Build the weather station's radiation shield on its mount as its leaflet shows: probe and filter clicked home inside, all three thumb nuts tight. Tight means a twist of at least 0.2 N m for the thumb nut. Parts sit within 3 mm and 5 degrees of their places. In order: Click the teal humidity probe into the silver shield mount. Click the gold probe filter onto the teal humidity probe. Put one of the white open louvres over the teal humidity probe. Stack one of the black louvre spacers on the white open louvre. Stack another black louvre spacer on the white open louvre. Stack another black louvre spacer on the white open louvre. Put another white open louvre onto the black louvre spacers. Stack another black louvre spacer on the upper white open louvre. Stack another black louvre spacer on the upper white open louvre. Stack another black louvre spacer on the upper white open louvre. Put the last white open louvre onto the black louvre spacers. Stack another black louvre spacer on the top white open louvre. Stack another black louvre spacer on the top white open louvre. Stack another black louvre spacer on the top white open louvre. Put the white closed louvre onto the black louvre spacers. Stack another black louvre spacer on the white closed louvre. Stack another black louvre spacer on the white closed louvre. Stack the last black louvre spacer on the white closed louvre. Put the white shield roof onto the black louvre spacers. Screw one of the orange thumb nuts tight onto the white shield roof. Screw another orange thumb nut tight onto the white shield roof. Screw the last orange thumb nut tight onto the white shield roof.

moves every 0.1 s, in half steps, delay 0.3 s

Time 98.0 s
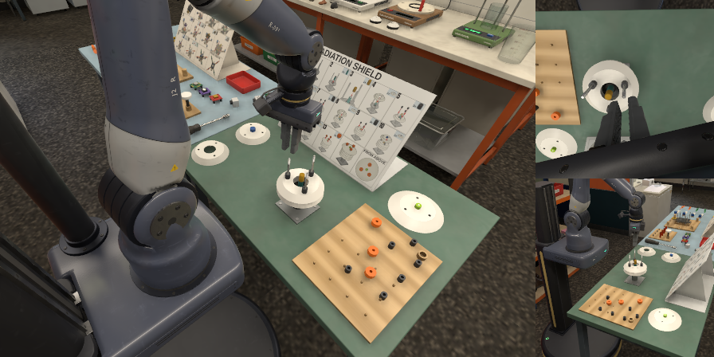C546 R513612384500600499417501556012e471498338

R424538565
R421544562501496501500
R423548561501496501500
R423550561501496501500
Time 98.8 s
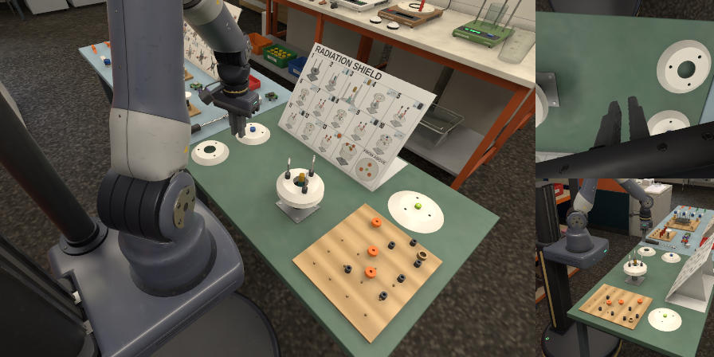C546 R480626415500600499414500551012e466505362

R433550552500496500500
R446550542
R467544526501498501500
R487532509
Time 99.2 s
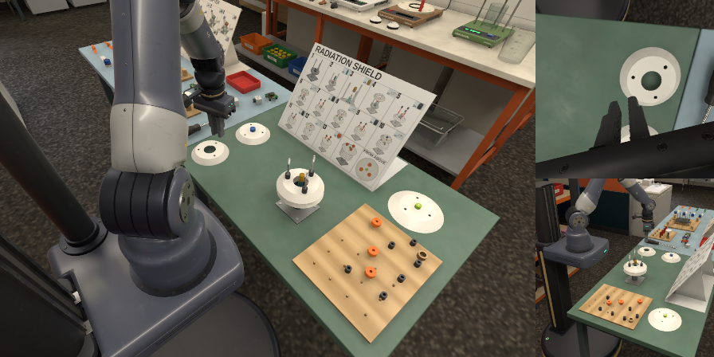C546 R463637428500600499412500548012e460512376

R499516501
R501506499
hold
hold
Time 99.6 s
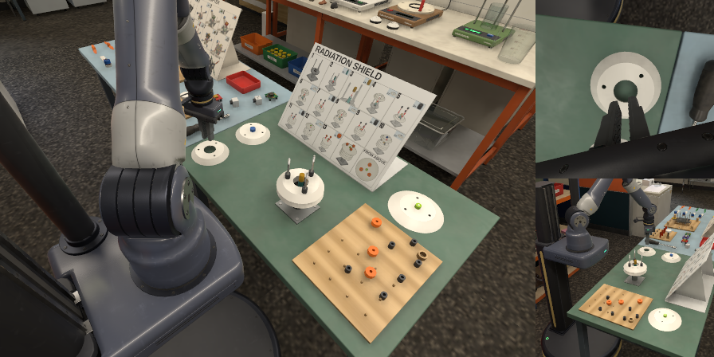C546 R455646435500600499411501546012e456520385

hold
R500512497
R499526496
R497538497
R497542497
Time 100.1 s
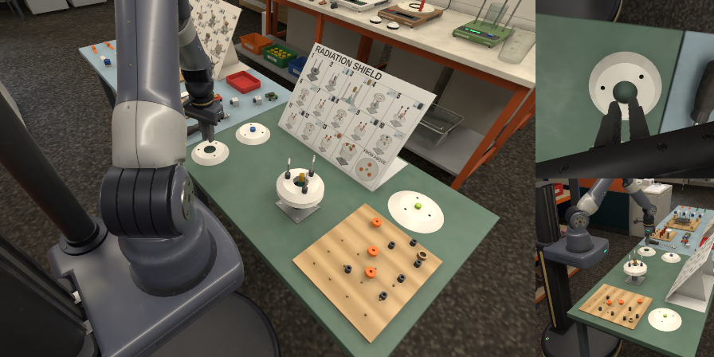C546 R456647435500600500411500546012e456520385

R500536497
R500524497500500500509
R501510499
hold
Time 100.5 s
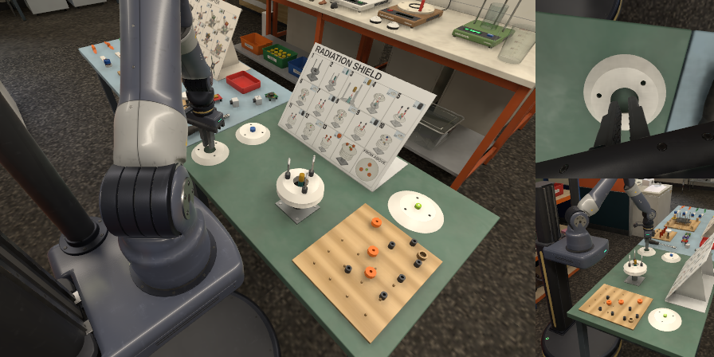C546 R455654435500600500411500546012e455525390

hold
hold
hold
R500484497
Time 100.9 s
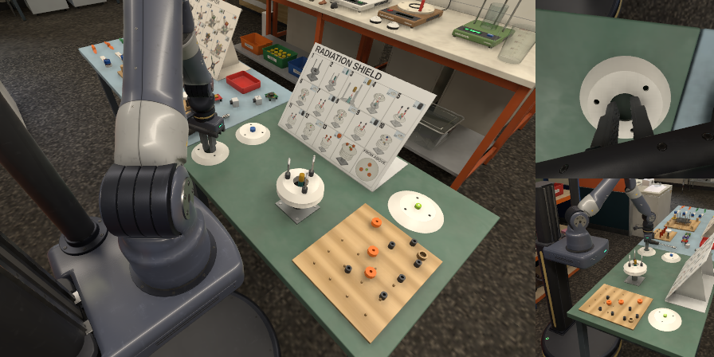C546 R455658435500600499411500546018e455527392

R502464496
R510438490
R525424480500504500500
R545424463500510500500
R563436450500512500500
R570442446500512500500
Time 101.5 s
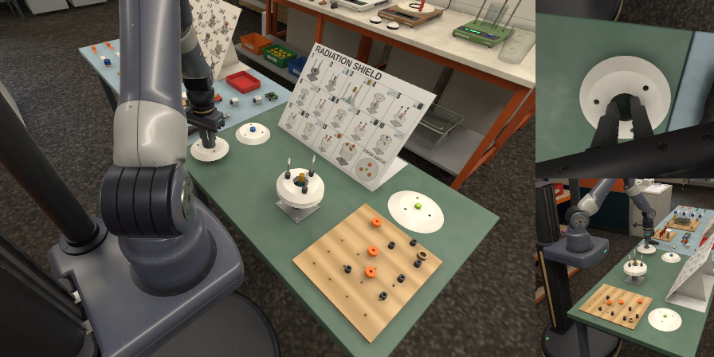C546 R456651434500600499411500546018e456522387

R570442443500512500500
R570442443500512500500
R571440442500512500500
R570444443499512499500
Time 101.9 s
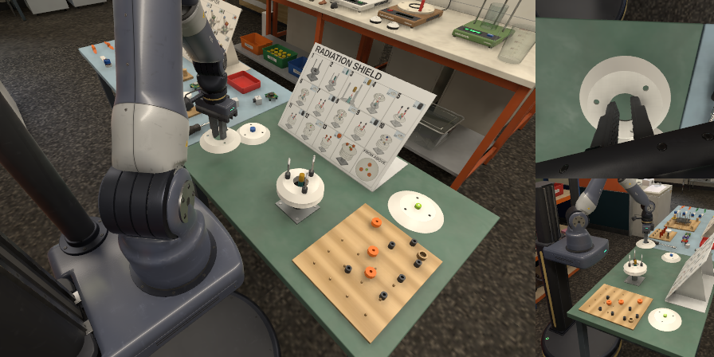C546 R468636424500600500415500553018e462511373

R573444440499514499500
R577450439499514499500
R579460438499514499500
R581472435500512500500
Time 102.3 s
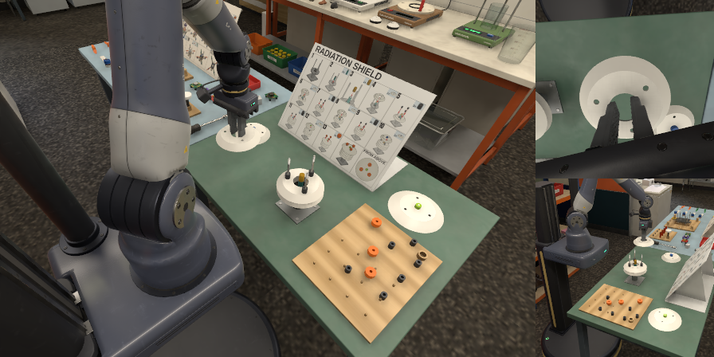C546 R484623412500600500421499561018e467503357

R583482431500512500500
R584492429499512499500
R584498432499512499500
R579502438499512499500
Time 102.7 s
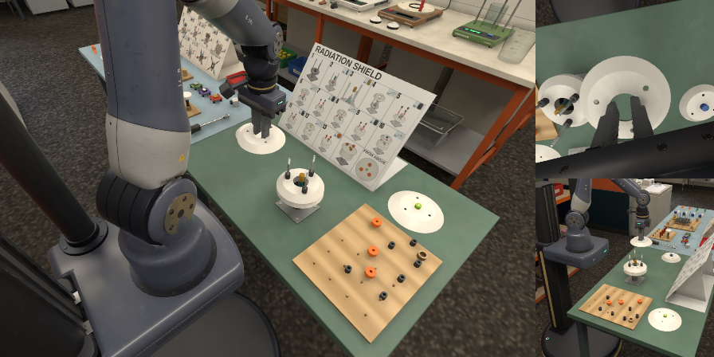C546 R500614398500600501427499569018e469499344

R568506444499512499500
R545514463
R520520484
R506516495
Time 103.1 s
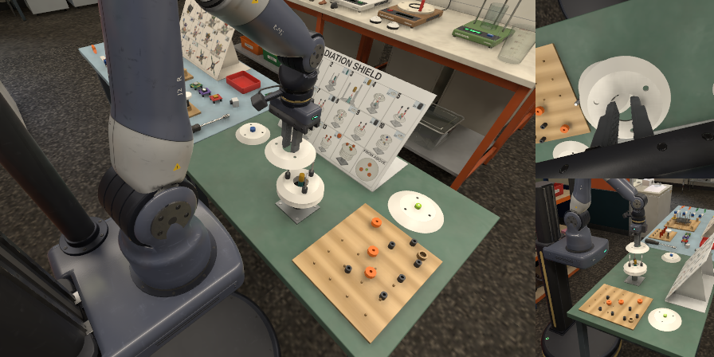C546 R518613384499600500434499575018e474498339

hold
hold
hold
R501506499
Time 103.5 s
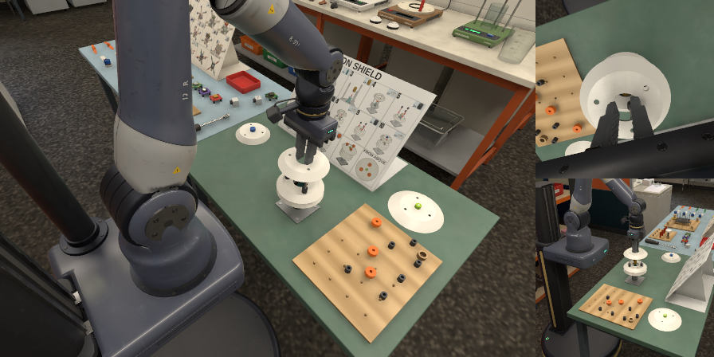C546 R524617379500600500436500577018e478499340

R500512497500502500500
R499514499
R499516499
R499526499
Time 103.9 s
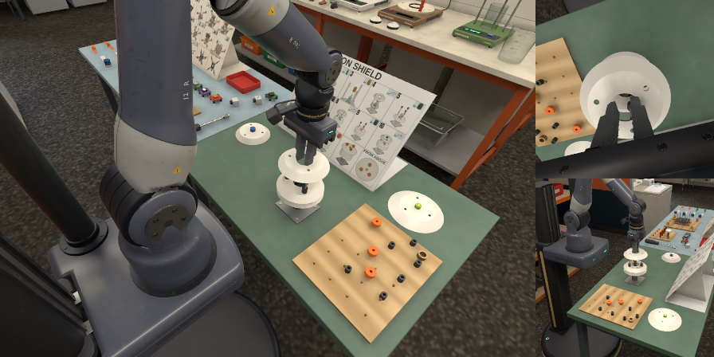C546 R524618379500600500436500577018e478500340

R500538497
R501544499
R500540500
R499530499
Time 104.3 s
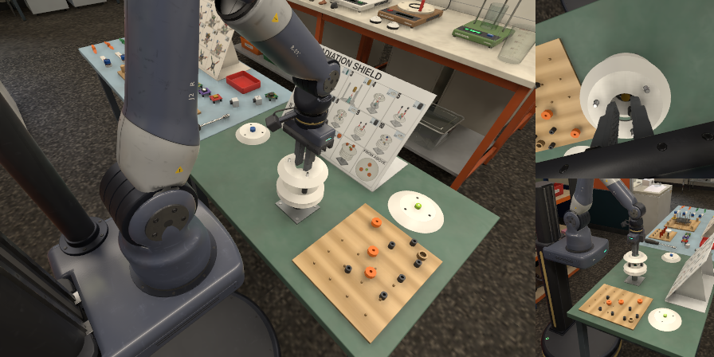C546 R524623378500600500437500577018e480501343

R499518499
R500508497
hold
hold
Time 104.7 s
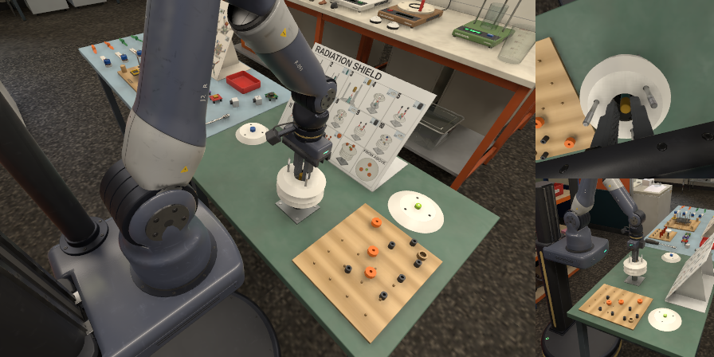C546 R524631379500600500437500577018e486504347

hold
R499498499500500500497
R499498501
R499500501
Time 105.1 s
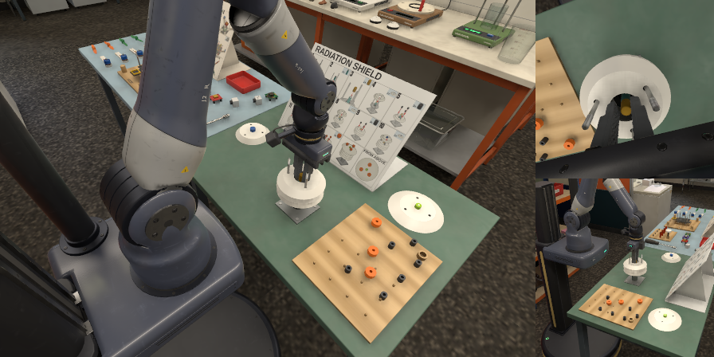C546 R524632378500600500437500577018e487504348

hold
hold
hold
R500494497
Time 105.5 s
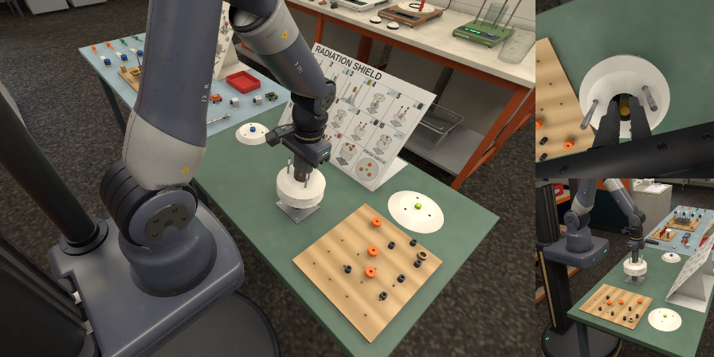C546 R524632379500600500437500577015e487504348

R500490497
R500490497
R501490499
R500488500
R499484499
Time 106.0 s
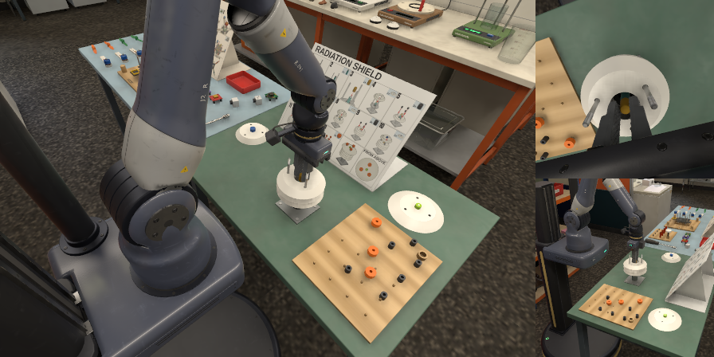C546 R524630379500600500437500577015e486504347

R499474499
R500460497500500500509
R504434493
R511418482
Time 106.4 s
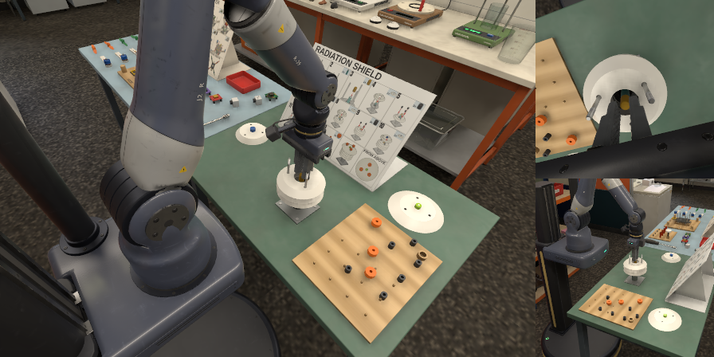C546 R524627379500600500437500577015e484503346

R526438451
R544478424
R551502408
R550518410
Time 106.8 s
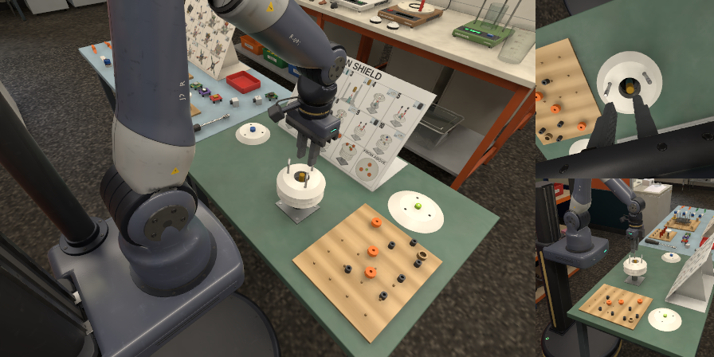C546 R525613376500600500437500577024e477499338

R544538415
R542554419500500500500
R538566429
R535576432
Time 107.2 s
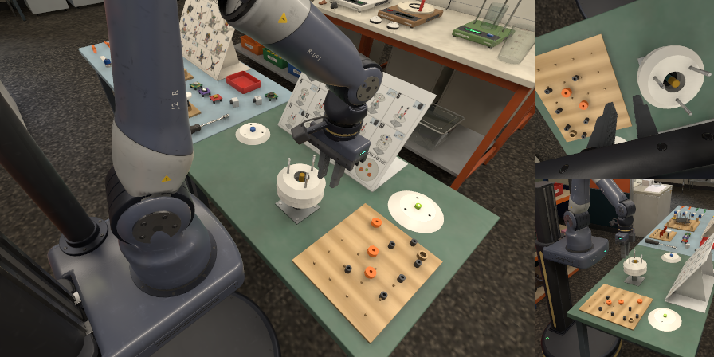C546 R536614357500600500437500577024e478498333

R533580433
R532580435
R526576446
R520570457
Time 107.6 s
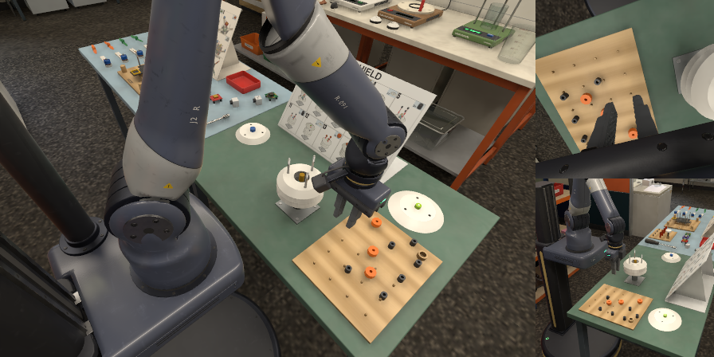C546 R544629341500600500437499577024e492503331

R512552475
R503536489
R500516497
R499504499
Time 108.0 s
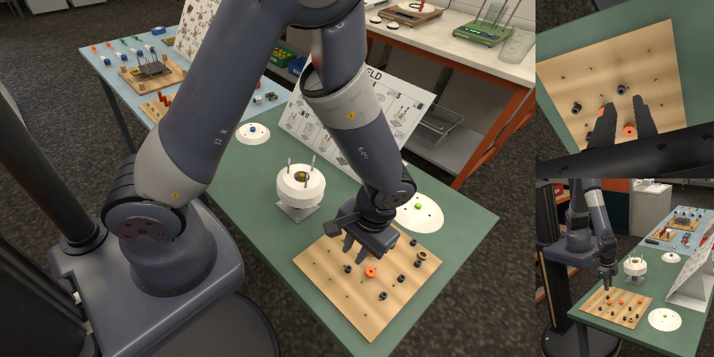C546 R550645330500600500437500578024e508511327

hold
hold
R499500501500498500500
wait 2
R499508499
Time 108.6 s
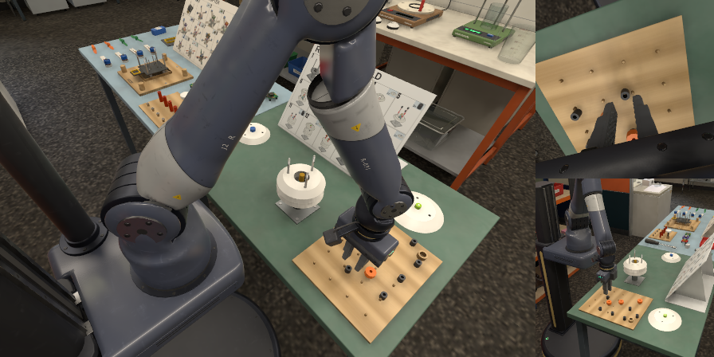C546 R550648329500600500437500577024e512514327

R497518497
R497528497
R497532497
R499526499
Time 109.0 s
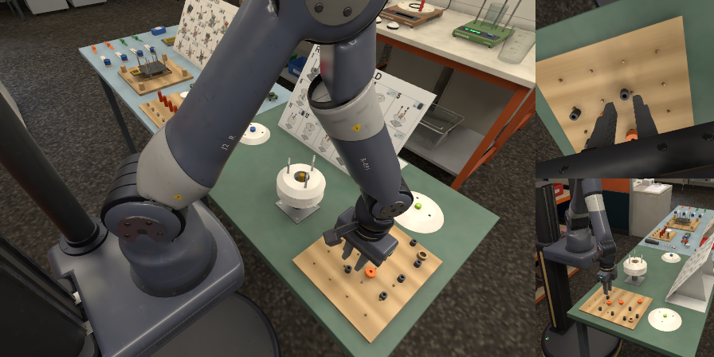C546 R550648330500600500436500577024e513515327

R499518499
R500508500
hold
hold
